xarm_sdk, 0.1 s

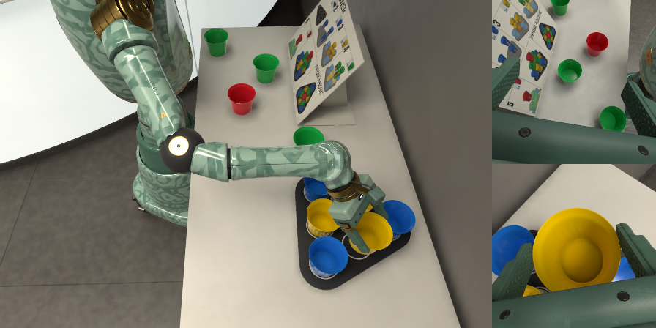R 549 -652 170, 52 -46 -72, -66 -75 0, 87. L 390 213 443, 4 -76 -65, -99 5 -11, 110. Base. Camera 249 -931 899, 4 55 -83, 100 -9 -1
right.set_servo_cartesian([549.4, -651.5, 170.3, 179.8, -43.8, -41.2])
right.set_gripper_position(672)
left.set_servo_cartesian([389.7, 212.9, 443.3, -170.1, -49.0, -100.2])
left.set_gripper_position(850)
base.move(0.0, 0.0, 0.0)

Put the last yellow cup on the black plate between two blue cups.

right.set_servo_cartesian([562.5, -630.9, 134.7, 180.2, -44.2, -38.5])
right.set_gripper_position(630)
left.set_servo_cartesian([389.1, 213.0, 443.8, -170.0, -49.1, -100.2])
